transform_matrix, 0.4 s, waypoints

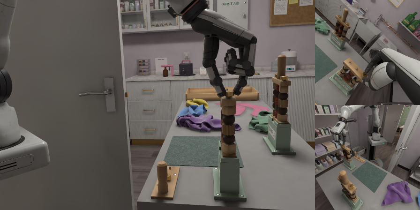R 497 -531 1084, 3 -2 -100, 77 -64 4, 7, tips 20 46 176, 24 86 177, 9 63 98, -14 60 88, -31 58 79. Base. Camera -71 -904 1187, 65 74 -20, 74 -67 -5
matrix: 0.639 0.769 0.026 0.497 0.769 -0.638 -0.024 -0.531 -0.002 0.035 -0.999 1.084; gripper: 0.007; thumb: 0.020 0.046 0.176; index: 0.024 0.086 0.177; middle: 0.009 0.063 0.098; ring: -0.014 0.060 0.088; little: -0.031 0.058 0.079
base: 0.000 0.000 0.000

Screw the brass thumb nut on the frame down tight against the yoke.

matrix: 0.639 0.769 0.026 0.498 0.769 -0.639 -0.023 -0.531 -0.001 0.035 -0.999 1.085; gripper: 0.015; thumb: 0.018 0.041 0.176; index: 0.026 0.091 0.177; little: -0.030 0.058 0.079
